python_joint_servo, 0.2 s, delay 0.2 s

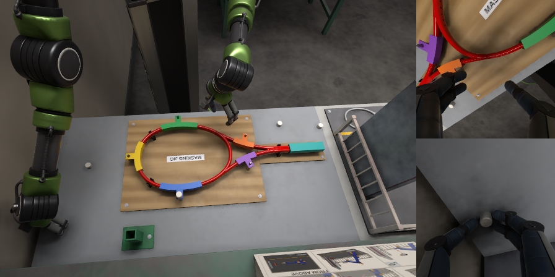R joints 36 26 33 -49 -58 -62, 458 -582 11, 15 -10 -98, 56 83 0, 25, tips 0 -22 145, 12 20 147, -12 19 147. L joints -29 -10 101 24 -109 55, 325 60 115, 16 8 -98, -91 -36 -18, 63, tips 0 41 145, 12 -39 147, -12 -39 147. Torso joints 845. Base. Camera 730 -178 825, -42 19 -89, 38 92 2
right.servo_j([0.629, 0.460, 0.571, -0.849, -1.020, -1.079])
right.gripper.move(0.025)
right.move_thumb(0.000, -0.022, 0.145)
right.move_index(0.012, 0.020, 0.147)
right.move_middle(-0.012, 0.019, 0.147)
left.servo_j([-0.511, -0.180, 1.757, 0.411, -1.906, 0.968])
left.gripper.move(0.063)
left.move_thumb(0.000, 0.041, 0.145)
left.move_index(0.012, -0.039, 0.147)
left.move_middle(-0.012, -0.039, 0.147)
torso.move(0.845)
base.move(0.000, 0.000, 0.000)

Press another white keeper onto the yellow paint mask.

right.servo_j([0.629, 0.459, 0.567, -0.853, -1.019, -1.074])
right.gripper.move(0.012)
right.move_thumb(0.000, -0.016, 0.145)
right.move_index(0.012, 0.013, 0.146)
right.move_middle(-0.012, 0.012, 0.147)
left.servo_j([-0.511, -0.179, 1.757, 0.411, -1.906, 0.969])
left.gripper.move(0.064)
left.move_thumb(0.000, 0.042, 0.145)
left.move_index(0.012, -0.040, 0.147)
left.move_middle(-0.012, -0.040, 0.147)
